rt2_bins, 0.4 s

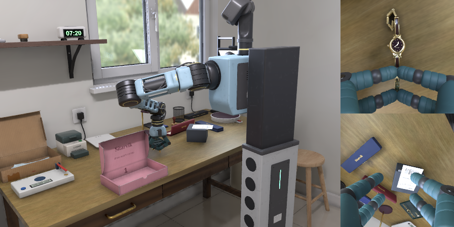R 423 -181 241, 17 14 -97, -87 50 -8, 39, tips 19 -28 131, 19 27 131, -19 28 131, -19 -28 131. L 385 254 23, 1 0 -100, -24 -97 -1, 0, tips 19 6 108, 19 -7 108, -19 -7 109, -19 7 109. Base. Camera -914 927 584, 84 -48 -25, -51 -86 -3

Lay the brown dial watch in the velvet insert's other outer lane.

0 128 128 128 128 128 128 164 128 128 128 128 128 128 128 128 128 128 128 128 141 125 174 128 128 128 255 128 128 128 128 128 128 128 128 128 128 128 128 128 128 128
